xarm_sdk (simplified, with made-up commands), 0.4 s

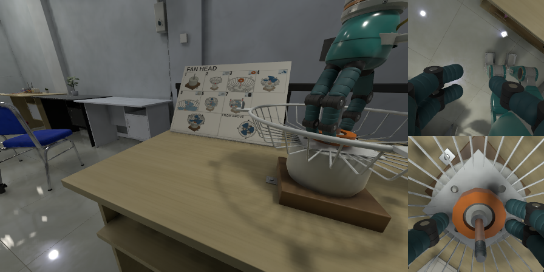R 390 -253 128, 0 0 -100, -31 95 0, 57, tips 0 -36 145, 12 38 147, -12 38 147. L 351 254 294, 0 0 -100, 1 -100 0, 25, tips 0 22 145, 12 -21 146, -12 -21 146. Base. Camera 188 -11 196, 93 -11 -34, -12 -99 0
right.set_servo_cartesian([390.1, -253.2, 127.6, -179.9, -0.1, -161.8])
right.set_gripper_position(384)
right.move_thumb(0.0, -36.3, 145.0)
right.move_index(11.5, 37.6, 146.6)
right.move_middle(-11.5, 38.1, 146.7)
left.set_servo_cartesian([350.7, 254.0, 294.4, -179.9, 0.2, 0.4])
left.set_gripper_position(171)
left.move_thumb(0.0, 21.8, 145.2)
left.move_index(11.5, -20.7, 146.1)
left.move_middle(-11.5, -20.7, 146.1)
base.move(0.0, 0.0, 0.0)

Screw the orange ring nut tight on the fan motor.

right.set_servo_cartesian([391.4, -251.4, 127.3, -179.9, -0.1, -108.6])
right.set_gripper_position(386)
right.move_thumb(0.0, -37.1, 145.0)
right.move_index(11.5, 37.1, 146.6)
right.move_middle(-11.5, 37.4, 146.7)
left.set_gripper_position(172)
left.move_thumb(0.0, 21.1, 145.8)
left.move_index(11.5, -20.8, 146.0)
left.move_middle(-11.5, -20.8, 146.1)
